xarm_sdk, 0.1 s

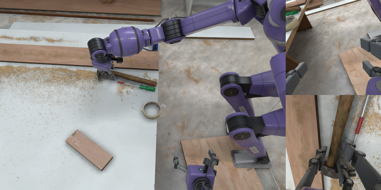R 811 -203 355, -5 -34 -94, 24 91 -34, 35. L 395 215 314, 4 -83 -56, -100 -3 -2, 128. Camera 586 551 1194, 4 -59 -81, -100 -7 1
right.set_servo_cartesian([811.0, -203.3, 354.8, -160.0, 2.0, 165.9])
right.set_gripper_position(232)
left.set_servo_cartesian([394.6, 215.5, 313.7, -177.4, -55.9, -90.6])
left.set_gripper_position(850)

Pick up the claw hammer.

right.set_servo_cartesian([810.1, -204.4, 349.8, -160.0, 2.0, 165.9])
left.set_servo_cartesian([394.6, 215.5, 313.6, -177.4, -55.9, -90.6])
